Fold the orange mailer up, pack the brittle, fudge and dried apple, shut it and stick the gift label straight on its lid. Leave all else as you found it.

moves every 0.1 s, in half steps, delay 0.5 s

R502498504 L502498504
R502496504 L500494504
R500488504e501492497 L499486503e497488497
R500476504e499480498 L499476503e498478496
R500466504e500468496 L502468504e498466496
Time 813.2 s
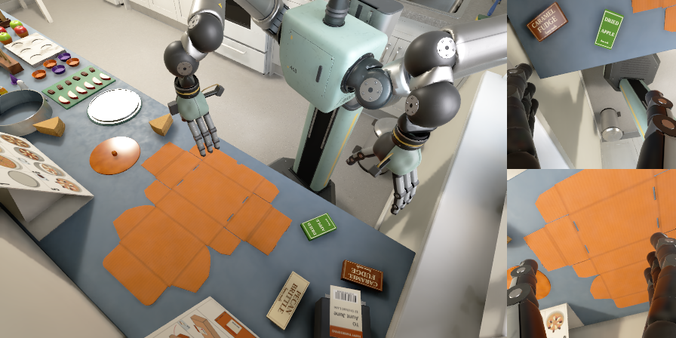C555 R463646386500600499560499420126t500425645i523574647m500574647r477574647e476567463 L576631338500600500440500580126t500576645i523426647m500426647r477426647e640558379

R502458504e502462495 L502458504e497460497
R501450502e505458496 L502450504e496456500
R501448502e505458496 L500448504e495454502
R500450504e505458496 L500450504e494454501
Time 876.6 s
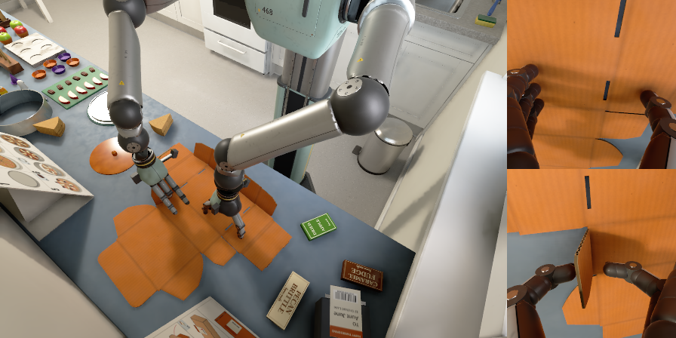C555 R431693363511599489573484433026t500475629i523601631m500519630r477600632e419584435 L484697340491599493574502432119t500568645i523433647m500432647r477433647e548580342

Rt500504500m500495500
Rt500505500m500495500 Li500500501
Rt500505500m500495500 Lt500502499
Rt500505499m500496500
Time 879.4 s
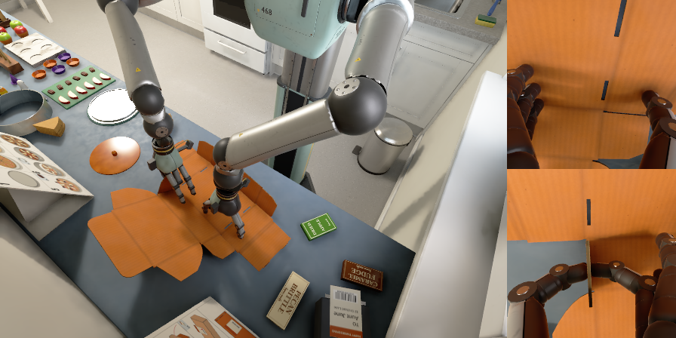C555 R439690371494598483574493433000t500489628i523578645m500504631r477582643e415580440 L484698341492599492573501431121t500570644i523428645m500432647r477433647e547580342

Li500511504
R509508506 Li500512504
R514510517503504500500 Lt500497501
R518510526503510500500 Li500513504
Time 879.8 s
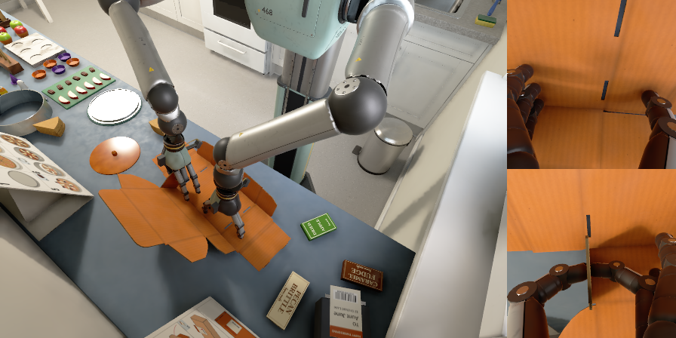C555 R442690373489598482573496432000t500489628i523578645m500504631r477579645e416580439 L484698341492599492573500431121t500570645i523428645m500432647r477433647e547580343

R516508523 Li500514504
R509504513502502499500 Li500515505
Rt500510494m500480484r500499500 Lt500496501i500516505
hold
R506502508 L507520500i500517505
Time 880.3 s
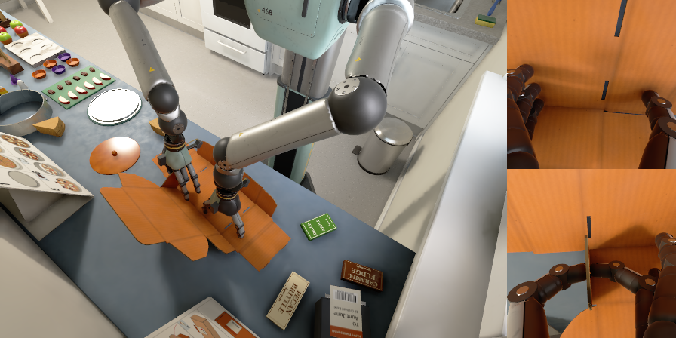C555 R443691375488598483571496430000t500489628i523578645m500504631r477578645e416581439 L484698341492599492573500431121t500570645i523429645m500432647r477433647e547580343

R512508514500504503500 L507492500i500518505
R520512518499508506500 L510458500t500495501i500519505
R519518521507506507500 L520428511493498497500t500499500
R517522520515502507500e518512480 L533412523496502498500t500501499i500494498e532440487
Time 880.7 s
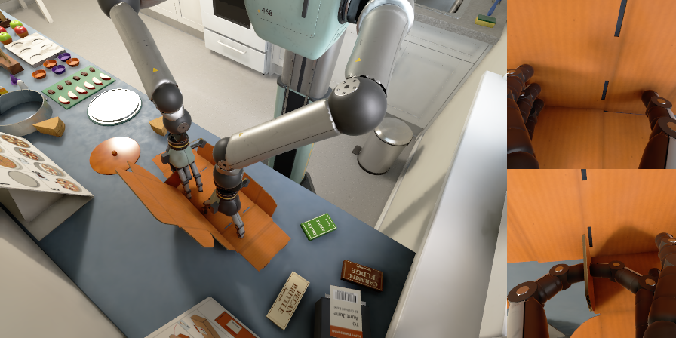C555 R444691376488598483570496429000t500489628i523578645m500504631r477578645e416581439 L484698341492599492573501431121t500570645i523429645m500432647r477433647e547580343

R514524517516502506500e533514467 L549414517i500488497e547438487
R508526511513502505500 L558422503500504500500t500502500i500488497e560442487
R506530508511500505500 L566438483500504500500t500501500e572454488
R502528506510500503500 L567452470499504498500
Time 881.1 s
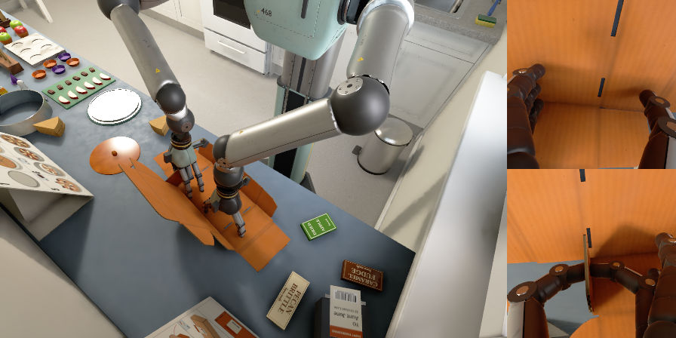C555 R446692377485597483568497426000t500488628i523578645m500504630r477577645e417582437 L485692341493599490574499432117t500567646i523445650m500432647r477433647e550574341

R498524504507500503500t500512493m500482488 L543474477
hold
R499524506 L499502498502500499500
hold
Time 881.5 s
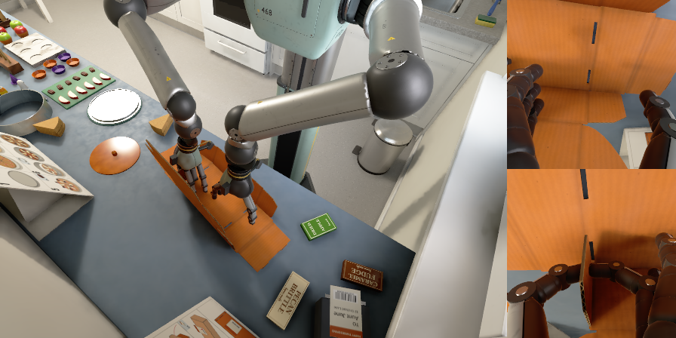C555 R448696379482598492567506426000t500488628i523578645m500504629r477577645e422584432 L496674343492599489572498430119t500569645i523435647m500432647r477433647e564562338

hold
hold
hold
L497500500
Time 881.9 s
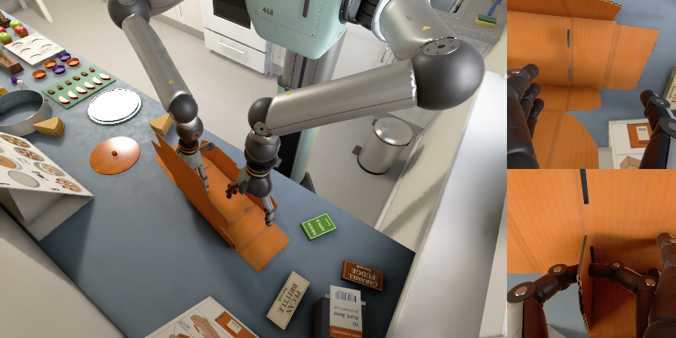C555 R448696380482598493567507426000t500488628i523579645m500504629r477577645e422585432 L504669339492599489571498429119t500569645i523433647m500432647r477433647e570560337

hold
L499500498
hold
hold
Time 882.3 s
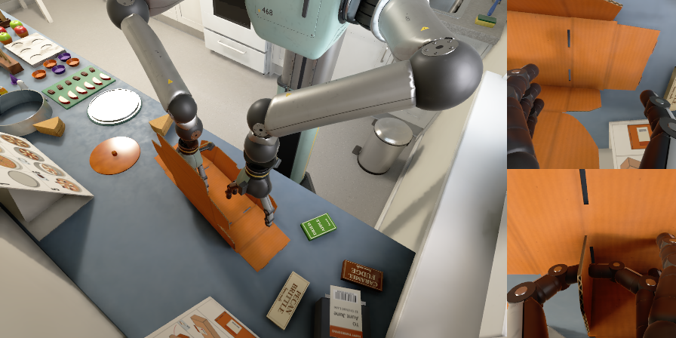C555 R448696380483598492567506426000t500488628i523579645m500504629r477577645e422585432 L504670339493599490571498429119t500569645i523433647m500432647r477433647e570560337

hold
Lt500501500i500497499r500498499
Lt500502500i500489497m500498500r500489496
Lt500504500i500480493m500496500r500478492
Lt500505500i500473487m500495500r500475489
Lt500505500i500481489m500496500r500477487
Lt500503500i500488491r500486490
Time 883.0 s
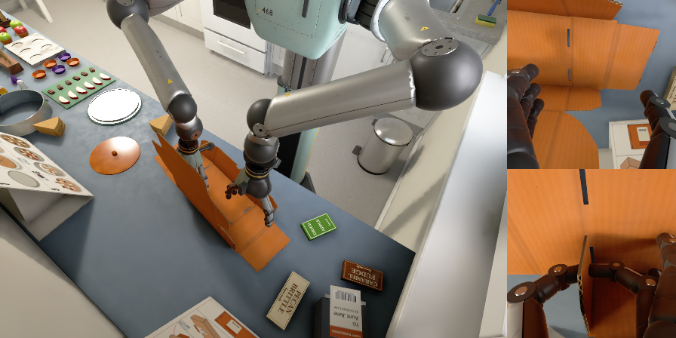C555 R448696380483598492567506426000t500488628i523579645m500504629r477577645e422585432 L504670339493599490571498429119t500569645i523433647m500432647r477433647e570560337

Li500492494r500492493
Li500495497
Li500497498r500496496
R498520504510500507500t500517490m500475481r500501500 L501500494504506502500t500496500i500499499m500504500r500496496
